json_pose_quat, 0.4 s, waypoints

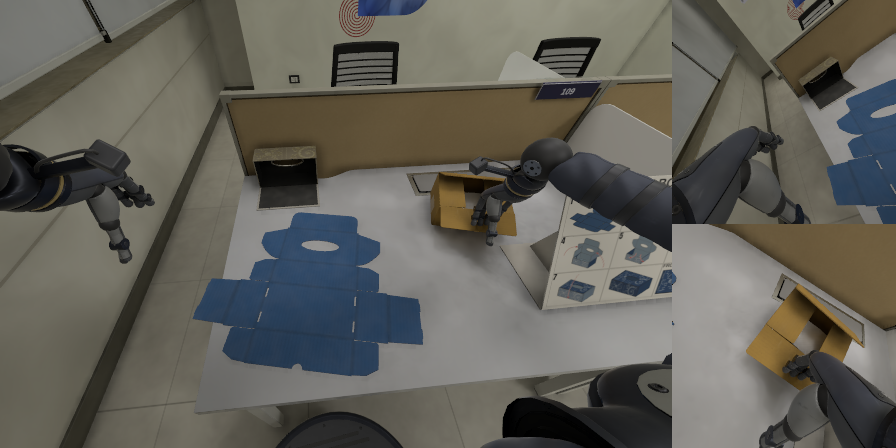R 468 -457 112, -34 14 -93, 86 -35 -37, 88, tips 15 -5 125, 21 97 126, 4 99 125, -12 100 122, -28 100 105. L 471 234 289, 0 0 -100, -100 0 0, 96, tips 15 12 123, 21 -106 124, 4 -106 125, -13 -107 122, -28 -104 102. Base. Head -12 48. Camera 126 -16 606, 65 -14 -74, -21 -98 0
{"right": {"position": [0.468, -0.457, 0.112], "rotation": [0.158, -0.815, -0.547, 0.105], "gripper": 0.088, "thumb": [0.015, -0.005, 0.125], "index": [0.021, 0.097, 0.126], "middle": [0.004, 0.099, 0.125], "ring": [-0.012, 0.100, 0.122], "little": [-0.028, 0.100, 0.105]}, "left": {"position": [0.471, 0.234, 0.289], "rotation": [0.000, 0.707, -0.707, 0.001], "gripper": 0.096, "thumb": [0.015, 0.012, 0.123], "index": [0.021, -0.106, 0.124], "middle": [0.004, -0.106, 0.125], "ring": [-0.013, -0.107, 0.122], "little": [-0.028, -0.104, 0.102]}, "base": [0.000, 0.000, 0.000], "head": [-0.215, 0.837]}

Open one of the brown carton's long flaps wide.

{"right": {"position": [0.472, -0.459, 0.144], "rotation": [0.159, -0.815, -0.547, 0.106], "gripper": 0.090, "index": [0.021, 0.100, 0.125], "middle": [0.004, 0.100, 0.125], "ring": [-0.013, 0.100, 0.122]}, "left": {"position": [0.472, 0.233, 0.289]}, "head": [-0.217, 0.837]}
